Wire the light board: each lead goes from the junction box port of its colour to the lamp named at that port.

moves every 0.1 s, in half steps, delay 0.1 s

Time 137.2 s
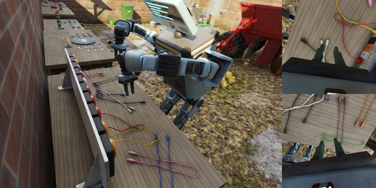C535 R469618527495600493420500560032e488566605 L499635440519596478424500435032e539563397

L500500500
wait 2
L501524498494500494493
L499550497486500488500
L499564497478502481500
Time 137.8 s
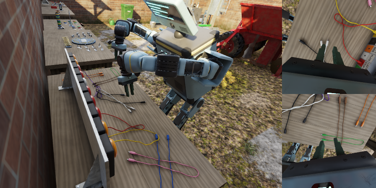C535 R469618527495600493420500560032e488566605 L499639440522594475424500435025e538565398

L499566497473502479500
L501570498476500482500
L501572498484500487500
L501568498492500493500
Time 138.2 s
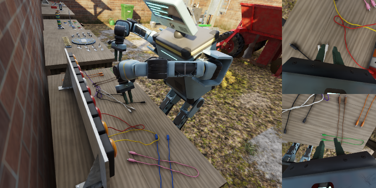C535 R469618527495600493420500560032e488566605 L499654439535584459424500435025e530575410

L501562498
L500552500
L502540501
L502526501
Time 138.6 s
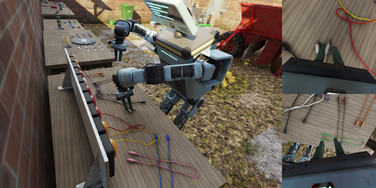C535 R469618527495600493420500560032e488566605 L499666439536583457424500435025e529585415

L500514500
hold
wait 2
L500502500500502500475
hold
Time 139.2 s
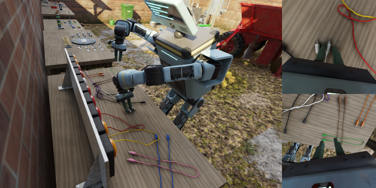C535 R469618527495600493420500560032e488566605 L499669439536583457424500435025e529587416

L500500500
hold
hold
hold
hold
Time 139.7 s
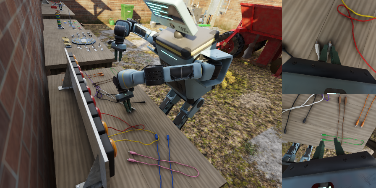C535 R469618527495600493420500560032e488566605 L499669439536583457423500436012e528587416

L496466498e500474496
L492430493502502501500e502448488
L487406491506512501500e509434475
L483396486511522501500e514428469
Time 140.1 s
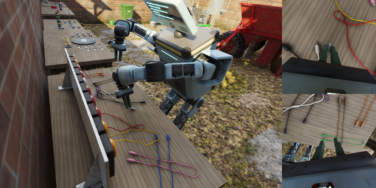C535 R469618527495600493420500560032e488566605 L498659438534584457422500438012e529581414

L480402482515534501500
L476416480519546503500
L475436479518554505500
L473450479515558506500
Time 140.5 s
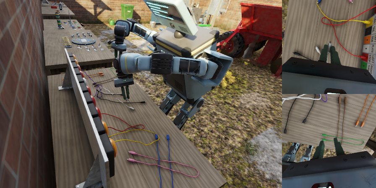C535 R469618527495600493420500560032e488566605 L493639435520589460407504464012e533567406

L473462479512560504500
L473474479509560505500
L473484479505562507500
L471490478502562508500
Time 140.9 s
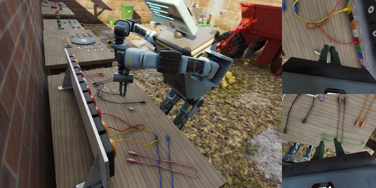C535 R469618527495600493420500560032e488566605 L487631430498593463400502510012e539561397

L469500477500562509500e525492466
L468508476497562510500
L469518477492560511500
L476532480487558511500
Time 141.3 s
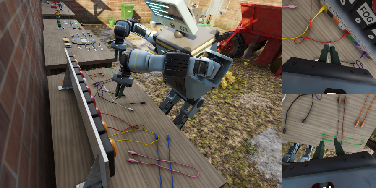C535 R469618527495600493420500560032e488566605 L480631424474591468416496554012e545559389

L489546487484558512500
L499564493484554512500
L494588490488540509500
L480600482493524505500
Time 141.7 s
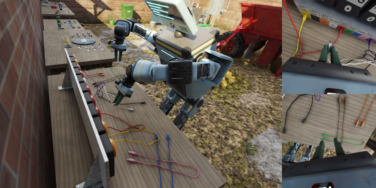C535 R469618527495600493420500560032e488566605 L478644421454585473446498584012e549564383

L451584469495512502500e480552512
L427558458e478536520
L428536461
L442520469
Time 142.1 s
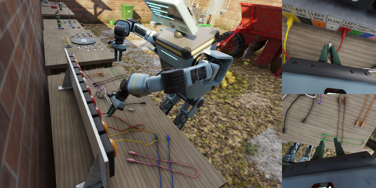C535 R469618527495600493420500560032e488566605 L466660414451583474453501588012e545576385

L469508481
hold
L500500500
hold
